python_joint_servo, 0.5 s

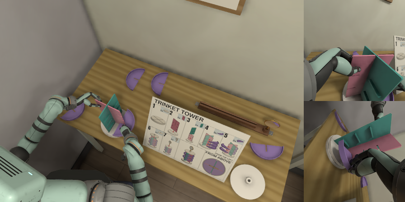R joints -11 14 -9 128 37 -68 -12, 383 -198 83, 39 -11 -92, 75 62 24, 0, tips 12 33 104, 23 42 104, 6 44 106. L joints 35 14 -26 92 77 -62 48, 483 -63 193, -25 -78 -57, -93 35 -7, 0, tips 14 -33 104, 21 -44 106, 6 -44 105. Torso joints 318. Base. Camera -21 -401 1222, 45 7 -89, 3 -100 -6
right.servo_j([-0.186, 0.247, -0.162, 2.236, 0.652, -1.184, -0.201])
right.gripper.move(0.000)
right.move_thumb(0.012, 0.033, 0.104)
right.move_index(0.023, 0.042, 0.104)
right.move_middle(0.006, 0.044, 0.106)
left.servo_j([0.603, 0.241, -0.461, 1.602, 1.349, -1.082, 0.830])
left.gripper.move(0.000)
left.move_thumb(0.014, -0.033, 0.104)
left.move_index(0.021, -0.044, 0.106)
left.move_middle(0.006, -0.044, 0.105)
torso.move(0.318)
base.move(0.000, 0.000, 0.000)

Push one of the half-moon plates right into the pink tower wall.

right.servo_j([-0.177, 0.226, -0.184, 2.224, 0.592, -1.169, -0.172])
right.move_thumb(0.016, 0.061, 0.090)
right.move_index(0.016, 0.032, 0.098)
right.move_middle(0.003, 0.027, 0.096)
left.servo_j([0.599, 0.239, -0.463, 1.594, 1.348, -1.080, 0.822])
left.move_thumb(0.017, -0.059, 0.090)
left.move_index(0.015, -0.028, 0.098)
left.move_middle(0.003, -0.029, 0.096)
